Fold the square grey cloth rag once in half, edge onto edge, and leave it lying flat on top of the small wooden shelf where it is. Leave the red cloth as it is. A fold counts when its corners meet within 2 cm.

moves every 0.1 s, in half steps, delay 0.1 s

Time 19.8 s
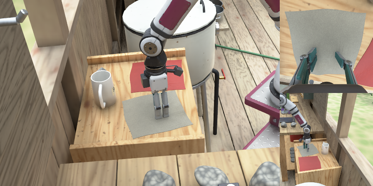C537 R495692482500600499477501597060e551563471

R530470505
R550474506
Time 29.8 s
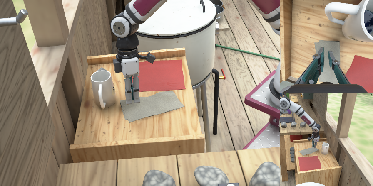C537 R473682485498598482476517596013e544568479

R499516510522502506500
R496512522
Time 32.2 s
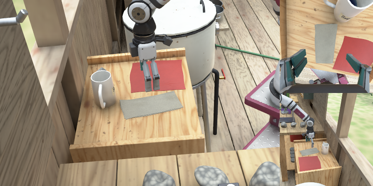C537 R489669491498600500477500597120e560557474

R531492491
hold
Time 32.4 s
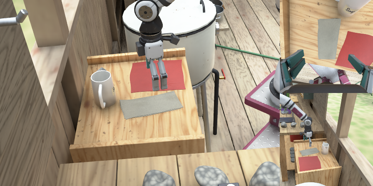C537 R494668489499600499477500597120e564555474

hold
hold
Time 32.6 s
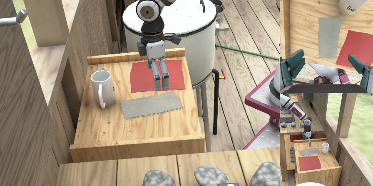C537 R494668489500600500477500597120e565555474

hold
hold
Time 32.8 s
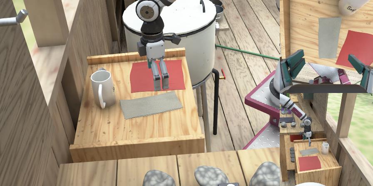C537 R494668489500600499477500597120e565555474

hold
hold
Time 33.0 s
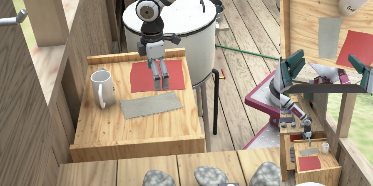C537 R494668489500600499477501597120e565555474

hold
hold
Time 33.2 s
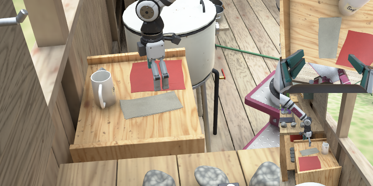C537 R494668489500600499477501597120e565555474

hold
hold
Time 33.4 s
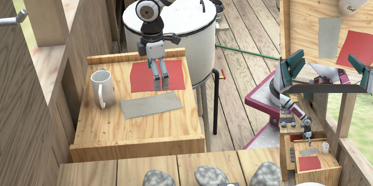C537 R494668489500600499477501597120e565555474

hold
hold
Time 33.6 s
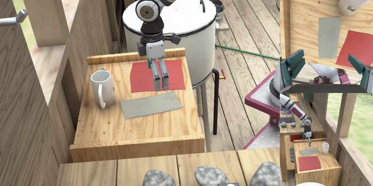C537 R494668489500600499477501597120e565555474

hold
hold
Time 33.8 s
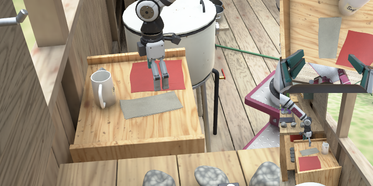C537 R494668489500600499477501597120e565555474

done
